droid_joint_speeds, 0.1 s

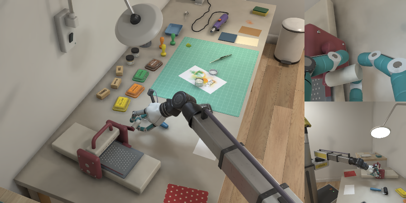R joints 86 160 160 43 -58 98, 250 -879 853, 61 -49 -62, -68 8 -73, 14, tips 0 -19 145, 10 7 145, -11 8 145. Torso joints 525. Camera 576 77 1822, -29 -70 -65, -92 39 0

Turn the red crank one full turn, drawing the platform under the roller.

[0.04, -0.017, -0.017, 0.34, 0.13, -0.25, 0.89, 0.000, 0.000, 0.000, 0.000, 0.000, 0.000, 0.000, 0.000, 0.000, 0.004]
